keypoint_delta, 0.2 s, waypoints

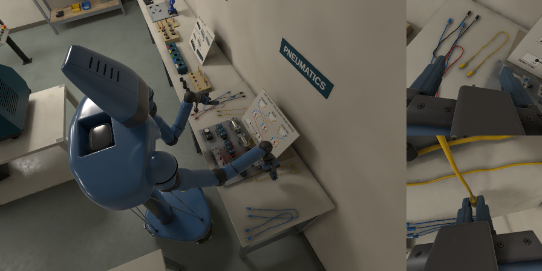R 304 1281 554, 26 86 -45, 93 -10 35, 11. L -48 1117 1082, 58 64 50, 65 0 -76, 94. Base. Camera 2134, -8 82 57, 100 10 0

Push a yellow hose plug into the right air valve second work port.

R479480494519509527499507516 L500500500 B500500500
